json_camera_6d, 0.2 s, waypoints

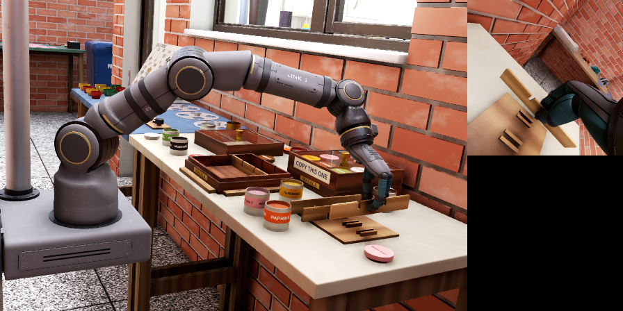R 267 93 966, -8 96 25, 45 26 -86, 1, tips 13 32 104, 17 45 105, 3 45 105. Base. Camera 1175, 9 -96 -25
{"arm": {"position": [0.267, 0.093, 0.966], "rotation": [0.891, -0.040, 0.452, 0.446, 0.260, -0.856], "gripper": 0.001, "thumb": [0.013, 0.032, 0.104], "index": [0.017, 0.045, 0.105], "middle": [0.003, 0.045, 0.105]}, "base": [0.000, 0.000, 0.000]}

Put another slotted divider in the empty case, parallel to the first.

{"arm": {"position": [0.264, 0.082, 0.968], "rotation": [0.870, -0.051, 0.490, 0.485, 0.258, -0.836], "gripper": 0.000, "thumb": [0.014, 0.042, 0.100], "index": [0.017, 0.038, 0.102], "middle": [0.003, 0.042, 0.103]}, "base": [0.000, 0.000, 0.000]}
